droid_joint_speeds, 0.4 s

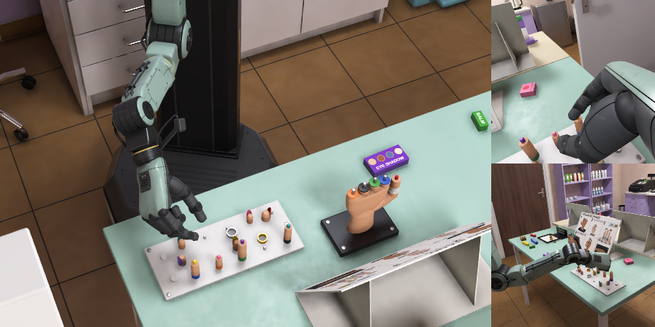R joints 1 7 105 31 -65 23, 644 148 122, 11 69 -72, 99 -16 0, 15, tips 19 32 149, 20 80 150, 8 52 89, -13 48 80. Torso joints 669. Base. Camera 1562 367 1562, -60 -8 -79, -14 99 1

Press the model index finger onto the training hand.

[0.17, 0.08, -0.34, 0.21, 0.16, -0.28, 0.87, 0.000, 0.000, 0.000, 0.000, 0.000, 0.000, 0.000, 0.000, 0.000, 0.000, 0.000, 0.000, 0.000, 0.000, 0.000, 0.000]
